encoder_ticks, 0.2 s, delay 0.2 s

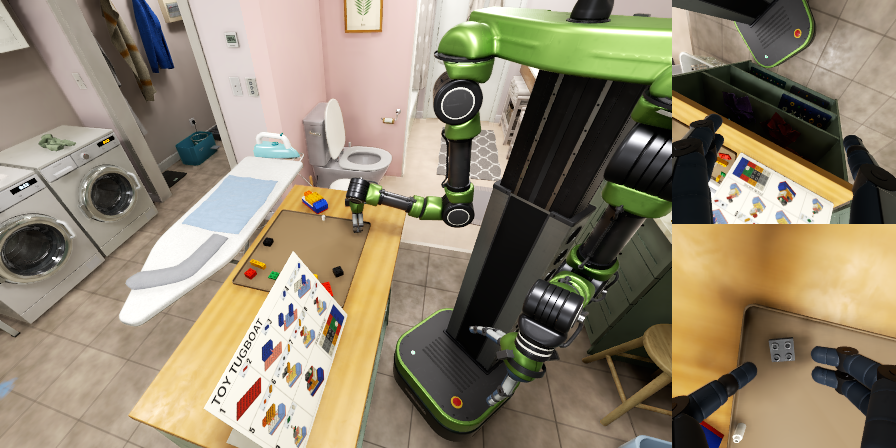R joints 45 -17 120 -40 -91 -109, 231 -478 44, -2 -3 -100, 51 86 -3, 53, tips 0 -36 133, 12 35 134, -12 35 134. L joints 6 -16 142 -9 -101 -128, 360 212 164, 4 -40 -92, 56 77 -31, 126, tips 0 75 145, 12 -74 147, -12 -74 147. Torso joints 700. Base. Camera 787 325 880, -37 -66 -65, -84 54 -6
2562,1857,3416,1591,1015,802,53,0,-36,133,12,35,134,-12,35,134,2119,1864,3662,1950,898,588,126,0,75,145,12,-74,147,-12,-74,147,700,0,0,2048

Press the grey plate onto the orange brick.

2561,1853,3399,1594,1033,812,53,0,-36,133,12,34,133,-12,35,134,2119,1864,3662,1951,898,588,126,0,75,145,12,-74,147,-12,-74,147,700,0,0,2048
